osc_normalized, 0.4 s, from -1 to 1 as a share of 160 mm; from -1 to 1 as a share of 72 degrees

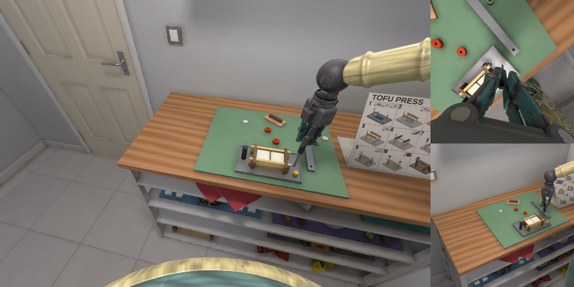R 645 -293 176, 0 0 -100, -94 -34 0, 15. Base. Camera 132 3 640, 71 3 -70, 5 -100 0

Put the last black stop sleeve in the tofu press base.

[0.002, -0.002, -0.053, 0.000, 0.000, 0.000, 0.99, 0.000, 0.000, 0.000]
